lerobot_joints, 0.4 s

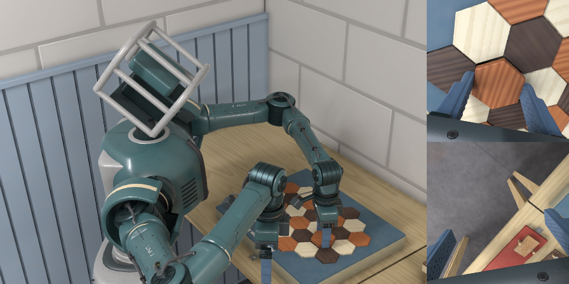R joints 117 65 -90 125 -66 103 -117, 331 -252 264, 0 0 -100, 0 100 0, 110. L joints 89 24 -98 93 89 -82 78, 469 74 71, 0 1 -100, -17 99 1, 57. Torso joints 415. Base. Camera 373 -1259 1153, -13 85 -51, 99 12 -4
{"right_j1.pos": 116.6, "right_j2.pos": 65.3, "right_j3.pos": -89.6, "right_j4.pos": 125.4, "right_j5.pos": -66.3, "right_j6.pos": 103.1, "right_j7.pos": -117.0, "right_grip.pos": 100, "left_j1.pos": 89.5, "left_j2.pos": 24.5, "left_j3.pos": -98.4, "left_j4.pos": 92.5, "left_j5.pos": 88.9, "left_j6.pos": -82.0, "left_j7.pos": 77.8, "left_grip.pos": 52, "t1.pos": 414.5, "forward.pos": 0.0, "left.pos": 0.0, "turn_left.pos": 0.0}

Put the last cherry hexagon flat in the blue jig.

{"right_j1.pos": 116.6, "right_j2.pos": 65.3, "right_j3.pos": -89.6, "right_j4.pos": 125.4, "right_j5.pos": -66.3, "right_j6.pos": 103.1, "right_j7.pos": -117.0, "right_grip.pos": 100, "left_j1.pos": 88.9, "left_j2.pos": 24.4, "left_j3.pos": -98.6, "left_j4.pos": 92.4, "left_j5.pos": 88.4, "left_j6.pos": -81.5, "left_j7.pos": 77.9, "left_grip.pos": 43, "t1.pos": 414.6, "forward.pos": -0.1, "left.pos": -0.2, "turn_left.pos": 0.0}
